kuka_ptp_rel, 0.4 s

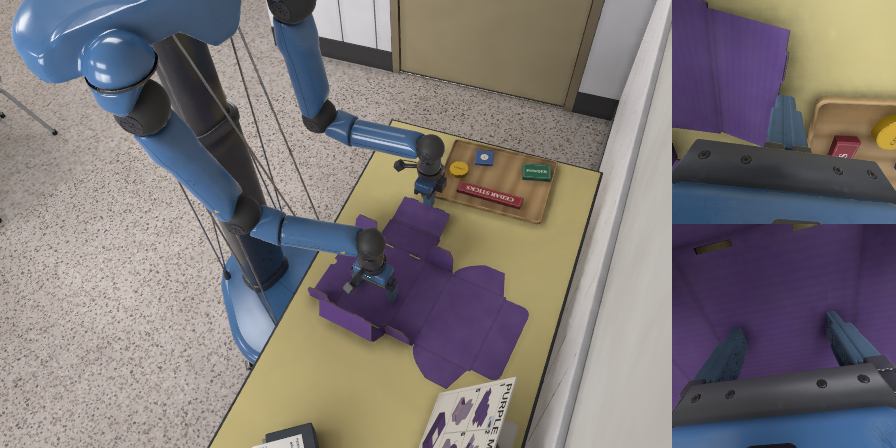R joints -30 14 71 0 -85 -70, 454 3 775, 0 0 -100, -98 -18 0, 94. L joints 18 -3 96 0 -92 -7, 397 318 796, 0 0 -100, -18 98 0, 0. Torso joints 742. Base. Camera 1016 -551 2189, -45 37 -81, 74 67 -11

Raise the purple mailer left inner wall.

R: PTP_REL {A1 0.02, A2 0.11, A3 -0.18, A4 0.01, A5 0.04, A6 -0.02}
L: PTP_REL {A1 -5.75, A2 -0.40, A3 6.91, A4 0.02, A5 -6.48, A6 5.84}
